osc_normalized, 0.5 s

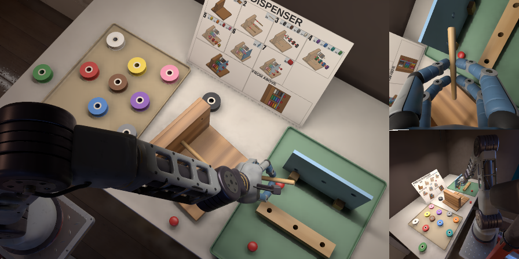R 724 -451 133, 54 -27 -80, -81 -44 -39, 8, tips 18 -13 146, 18 10 146, -18 10 147, -18 -13 146. Base. Camera 413 -458 1124, 30 22 -93, 56 -83 -1

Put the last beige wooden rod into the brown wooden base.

[0.058, 0.186, 0.002, 0.169, 0.157, -0.211, 1.00, 0.000, 0.000, 0.000, 0.000, 0.000, 0.000, 0.000, 0.000, 0.000, 0.000, 0.000, 0.000, 0.000, 0.000, 0.000]
